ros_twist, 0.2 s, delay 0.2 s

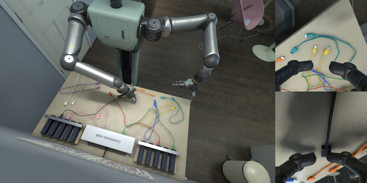R 324 200 10, -28 31 -91, -80 -60 4, 15, tips 0 -17 129, 23 100 131, 0 16 130, -23 103 129. L 259 566 136, 20 -15 -97, 62 78 1, 24, tips 0 22 129, 23 -102 129, 0 -20 130, -23 -101 131. Base. Camera 768 305 966, -46 -8 -89, -26 96 5

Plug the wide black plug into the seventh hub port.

right_twist: {linear: {x: 0.000, y: 0.003, z: 0.002}, angular: {x: 0.00, y: 0.00, z: 0.00}}
right_gripper: {position: 0.015}
right_thumb: {thumb_x: 0.000, thumb_y: 0.000, thumb_z: 0.000}
right_index: {index_x: 0.000, index_y: 0.000, index_z: 0.000}
right_middle: {middle_x: 0.000, middle_y: 0.000, middle_z: 0.000}
right_ring: {ring_x: 0.000, ring_y: 0.000, ring_z: 0.000}
left_twist: {linear: {x: 0.000, y: 0.000, z: 0.000}, angular: {x: 0.00, y: 0.00, z: 0.00}}
left_gripper: {position: 0.024}
left_thumb: {thumb_x: 0.000, thumb_y: 0.000, thumb_z: 0.000}
left_index: {index_x: 0.000, index_y: 0.000, index_z: 0.000}
left_middle: {middle_x: 0.000, middle_y: 0.000, middle_z: 0.000}
left_ring: {ring_x: 0.000, ring_y: 0.000, ring_z: 0.000}
cmd_vel: {linear: {x: 0.000, y: 0.000}, angular: {z: 0.00}}
